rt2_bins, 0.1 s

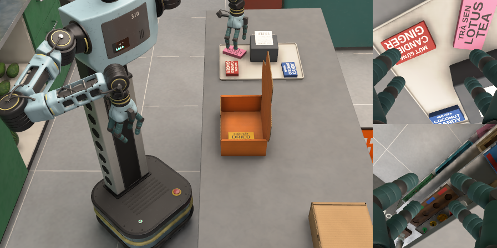R 348 -221 1060, 0 0 -100, 0 100 0, 34, tips 19 -25 131, 19 25 131, -19 25 131, -19 -25 131. L 185 503 982, 1 -1 -100, -30 95 -1, 73, tips 19 45 131, 19 -45 131, -19 -45 131, -19 45 131. Base. Camera 1267 -778 2070, -55 48 -68, 70 71 -5

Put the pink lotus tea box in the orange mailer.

0 128 128 128 128 128 128 177 128 128 128 128 128 128 128 128 128 128 128 128 115 136 117 128 128 125 87 128 128 128 128 128 128 128 128 128 128 128 128 128 128 128
